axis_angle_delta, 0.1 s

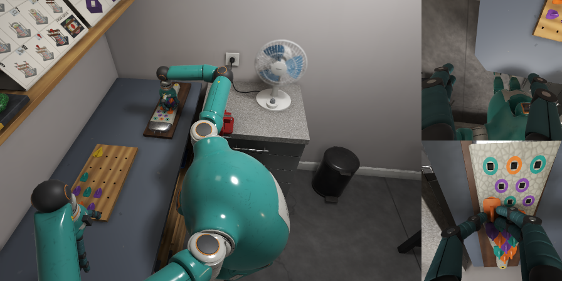R 269 -643 76, -1 -10 -99, 99 -16 1, 14, tips 0 -17 146, 12 15 147, -12 14 146. L 400 189 282, 0 0 -100, 0 -100 0, 126, tips 0 75 145, 12 -74 147, -12 -74 147. Base. Camera 53 495 1002, 0 -69 -73, -100 2 -2

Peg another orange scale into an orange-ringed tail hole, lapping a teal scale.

right position: 0.0 0.0 0.5; gripper: 1.7; thumb: 0.0 0.0 0.0; index: 0.0 0.0 0.0; middle: 0.0 0.5 0.0
left position: 0.0 0.0 0.0
base: 0.0 0.0 0.0
